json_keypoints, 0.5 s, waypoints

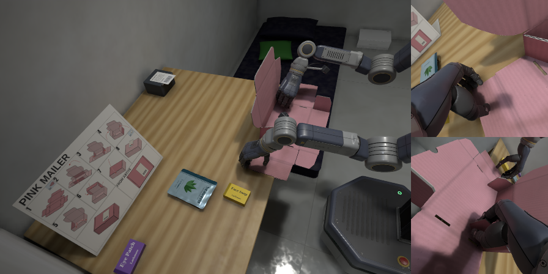R 565 -128 800, 22 1 -98, 5 100 2, 0, tips 20 42 123, 21 54 126, 5 48 123, -11 45 119, -25 47 109. L 606 209 800, -13 0 -99, -99 2 13, 44, tips 15 -17 124, 21 -75 125, 4 -77 126, -12 -77 121, -28 -79 109. Base. Camera 474 750 1613, 34 -56 -76, -91 -38 -14
{"right": {"points": [538.6, -129.4, 916.9, 564.7, -138.4, 799.7, 565.7, -118.4, 800.1], "thumb": [20.0, 41.8, 122.8], "index": [20.7, 54.3, 126.4], "middle": [4.9, 48.1, 123.0], "ring": [-11.4, 44.8, 119.1], "little": [-25.5, 47.2, 108.8]}, "left": {"points": [621.4, 208.5, 918.9, 574.3, 209.3, 804.1, 637.5, 208.0, 795.8], "thumb": [15.1, -17.2, 124.1], "index": [20.8, -75.0, 125.0], "middle": [4.0, -77.0, 125.6], "ring": [-12.4, -76.9, 121.4], "little": [-27.5, -78.8, 109.1]}, "base": [0.0, 0.0, 0.000]}

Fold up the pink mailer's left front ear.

{"right": {"points": [542.0, -128.9, 895.5, 561.8, -139.7, 777.2, 563.7, -119.7, 777.4], "thumb": [20.4, 74.4, 104.1], "index": [18.9, 29.6, 114.6], "middle": [4.9, 41.3, 119.8], "ring": [-11.4, 44.6, 119.0], "little": [-27.2, 47.6, 108.9]}, "left": {"points": [575.0, 207.7, 953.0, 543.3, 208.1, 832.7, 608.0, 197.1, 833.5], "thumb": [15.2, -17.0, 124.1], "index": [20.9, -76.7, 125.0], "middle": [4.2, -77.6, 125.3], "ring": [-12.4, -77.9, 121.4], "little": [-27.5, -79.8, 109.1]}, "base": [0.1, -0.2, 0.000]}
